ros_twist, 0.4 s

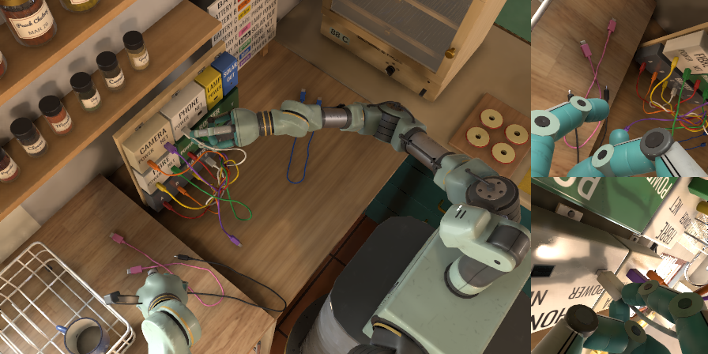R 665 31 280, 66 75 -5, -76 65 -3, 15, tips 0 27 100, 8 6 145, -8 5 145. L 483 337 299, 58 -26 -77, 70 -32 64, 28, tips 0 -29 102, 16 -9 146, -16 -10 147. Base. Camera 148 435 1333, 27 -36 -89, -77 -64 2

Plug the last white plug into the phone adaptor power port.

right_twist: {linear: {x: 0.027, y: -0.006, z: 0.001}, angular: {x: 0.00, y: 0.00, z: 0.00}}
right_gripper: {position: 0.005}
right_thumb: {thumb_x: 0.000, thumb_y: 0.000, thumb_z: -0.001}
right_index: {index_x: 0.006, index_y: 0.006, index_z: 0.006}
right_middle: {middle_x: -0.007, middle_y: 0.005, middle_z: 0.006}
left_twist: {linear: {x: -0.001, y: -0.001, z: 0.001}, angular: {x: 0.00, y: 0.00, z: 0.00}}
left_gripper: {position: 0.028}
left_thumb: {thumb_x: 0.000, thumb_y: 0.000, thumb_z: 0.000}
left_index: {index_x: 0.000, index_y: 0.000, index_z: 0.000}
left_middle: {middle_x: 0.000, middle_y: 0.000, middle_z: 0.000}
cmd_vel: {linear: {x: 0.000, y: 0.000}, angular: {z: 0.000}}
